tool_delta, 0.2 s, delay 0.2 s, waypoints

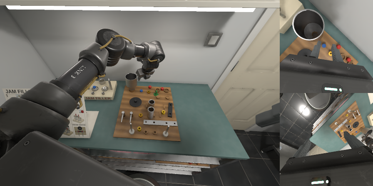R 249 161 55, -11 98 16, -83 -18 53, 110. L 13 493 625, -23 87 44, 90 1 45, 35. Base. Head 21 46. Camera 649, 0 72 69, 100 0 0

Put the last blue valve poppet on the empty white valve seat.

R499501500500500499500 L457501577499500500500 B500500500 E499500
